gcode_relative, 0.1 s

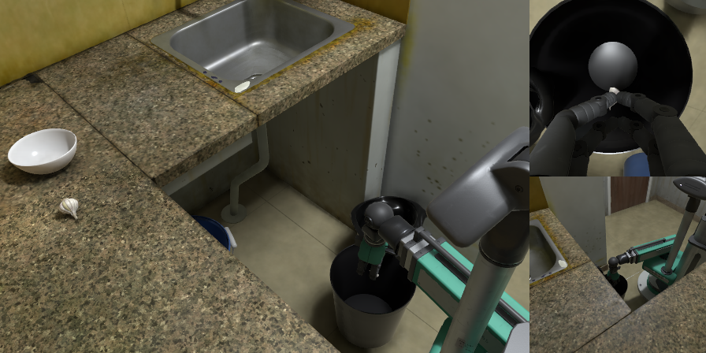R 240 464 308, -2 2 -100, -99 -14 2, 0, tips 18 -8 147, 18 6 147, -18 6 147, -18 -6 147. Camera -551 172 1522, 55 45 -70, 57 -82 -8

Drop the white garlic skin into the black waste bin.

G91 G1 X0.0 Y0.0 Z-1.0
